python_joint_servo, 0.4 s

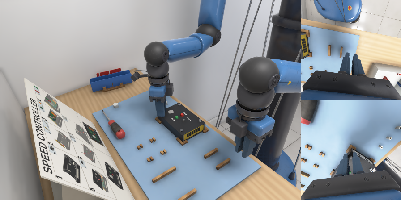R joints -18 5 100 0 -105 -117, 446 -100 58, 0 0 -100, -71 -70 0, 15. L joints -1 -5 118 0 -113 0, 391 213 95, 0 0 -100, 1 100 0, 12. Torso joints 730. Camera 774 460 566, -37 -73 -57, -85 52 -10
right.servo_j([-0.307, 0.084, 1.747, -0.002, -1.830, -2.045])
right.gripper.move(0.015)
left.servo_j([-0.010, -0.090, 2.061, -0.002, -1.971, 0.003])
left.gripper.move(0.012)
torso.move(0.730)

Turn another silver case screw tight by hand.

right.servo_j([-0.306, 0.084, 1.740, 0.000, -1.823, -2.610])
